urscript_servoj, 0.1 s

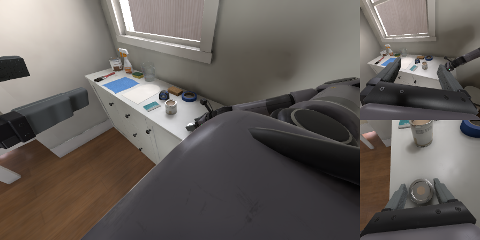R joints 94 110 -130 126 -154 25 53, 349 -462 833, 71 -1 -71, -1 -100 0, 69. L joints 64 13 -40 130 -129 68 10, 365 -67 1211, 40 -90 -16, -88 -34 -32, 94. Torso joints 360. Camera 111 -64 1290, 47 -57 -68, -77 -64 0
servoj([1.6350, 1.9273, -2.2605, 2.1907, -2.6862, 0.4323, 0.9325]) # right
rq_move(67) # right
servoj([1.1215, 0.2343, -0.7052, 2.2662, -2.2531, 1.1898, 0.1697]) # left
rq_move(0) # left
set_torso([0.360])

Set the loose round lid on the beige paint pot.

servoj([1.5488, 1.8842, -2.0766, 2.1758, -2.4931, 0.4668, 0.8271]) # right
rq_move(100) # right
